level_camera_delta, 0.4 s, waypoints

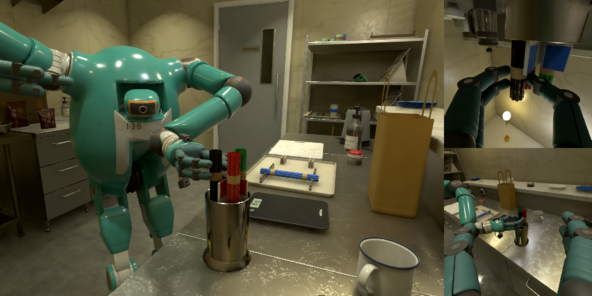R -265 -1 435, 96 15 24, 25 1 -97, 126, tips 0 -75 146, 12 74 147, -12 74 147. L -13 154 496, 58 2 -81, 81 0 58, 23, tips 0 21 145, 12 -19 147, -12 -19 147. Base. Camera 350, 0 23 97, 100 -1 0

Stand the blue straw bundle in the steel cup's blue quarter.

R500500500i500500500m500500500 L500499501500500500505t500502500i500497500m500497500 B500500500
